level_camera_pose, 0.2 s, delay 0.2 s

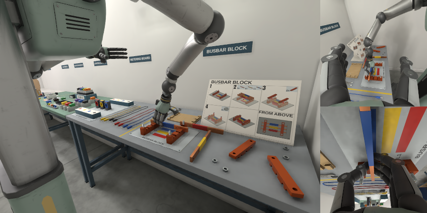R -24 345 803, -27 95 17, -57 -1 -82, 4, tips 0 -16 143, 23 6 146, 0 5 146, -23 5 145. L -248 -61 867, 86 15 -48, -50 14 -85, 126, tips 0 76 145, 23 -74 147, 0 -74 147, -23 -74 147. Base. Camera 387, -2 29 96, 100 7 0
R494586451473595517443499418004t500500500i500500500m500500500r500500500 L438485467586515452450514415126t500500500i500500500m500500500r500500500 B500500500

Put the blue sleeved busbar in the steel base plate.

R494586451473595517443498418006t500499501i500501500m500501500r500501500
